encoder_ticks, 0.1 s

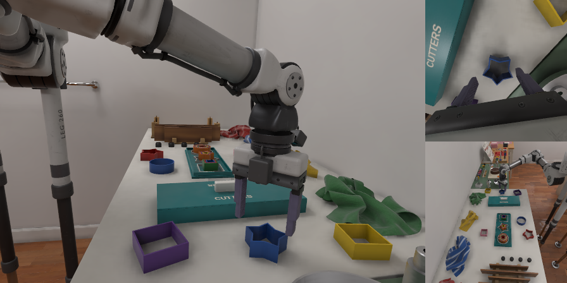R joints 54 101 -104 105 -82 74 -20, 732 -29 59, 0 0 -100, 93 -36 0, 81. Torso joints 636. Base. Camera 727 -426 272, -22 95 -21, 97 23 4
2661,3199,866,3241,1110,2891,1816,81,636,0,0,2048

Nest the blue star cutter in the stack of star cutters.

2660,3195,861,3243,1105,2887,1818,81,636,0,0,2048
